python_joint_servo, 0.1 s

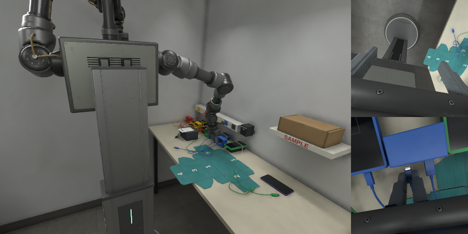R joints -22 75 -29 78 -34 -22 167, 194 -730 44, 0 -30 -95, -100 1 0, 11. L joints 162 -3 -103 112 -31 57 -130, 260 -59 639, 0 0 -100, 0 -100 0, 110. Torso joints 913. Base. Camera -791 100 653, 85 -41 -32, -43 -90 3
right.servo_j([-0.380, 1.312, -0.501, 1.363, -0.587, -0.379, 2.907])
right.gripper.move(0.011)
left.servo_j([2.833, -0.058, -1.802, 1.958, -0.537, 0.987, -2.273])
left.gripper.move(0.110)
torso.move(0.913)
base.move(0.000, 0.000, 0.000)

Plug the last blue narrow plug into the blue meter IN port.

right.servo_j([-0.372, 1.303, -0.503, 1.317, -0.573, -0.362, 2.876])
right.gripper.move(0.000)
left.servo_j([2.833, -0.061, -1.802, 1.955, -0.537, 0.989, -2.273])
